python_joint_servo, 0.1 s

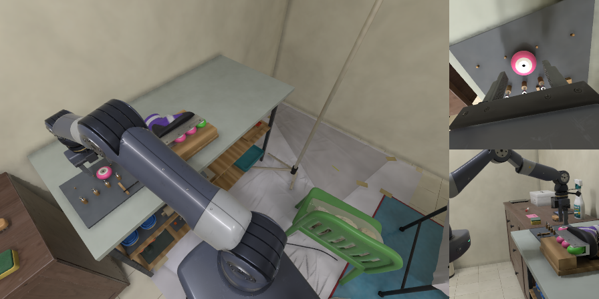R joints -25 66 43 1 70 12, 623 291 67, 1 -1 -100, 24 -97 1, 70. Torso joints 511. Base. Camera -5 144 720, 52 -36 -78, -55 -83 1
arm.servo_j([-0.445, 1.153, 0.758, 0.009, 1.221, 0.203])
arm.gripper.move(0.070)
torso.move(0.511)
base.move(0.000, 0.000, 0.000)

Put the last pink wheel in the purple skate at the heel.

arm.servo_j([-0.445, 1.185, 0.764, 0.010, 1.185, 0.203])
